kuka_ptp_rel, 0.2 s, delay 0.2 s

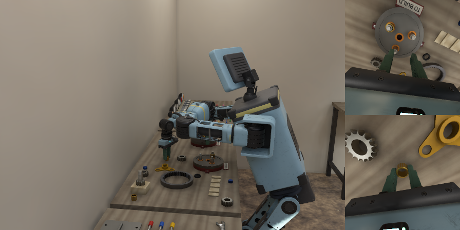R joints 102 16 -87 67 81 -86 68, 591 -96 29, 0 0 -100, 30 95 0, 27. L joints 113 0 -83 105 -87 96 -59, 334 -81 163, -1 -1 -100, -27 96 0, 40. Torso joints 442. Base. Camera -34 1794 831, 29 -92 -26, -96 -29 -1

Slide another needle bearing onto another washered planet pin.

R: PTP_REL {A1 1.84, A2 2.88, A3 -0.46, A4 8.67, A5 1.70, A6 -1.30, A7 5.34}
R: GRIP(0.0)
L: PTP_REL {A1 -0.86, A2 7.79, A3 0.13, A4 3.32, A5 -0.12, A6 0.26, A7 -1.75}
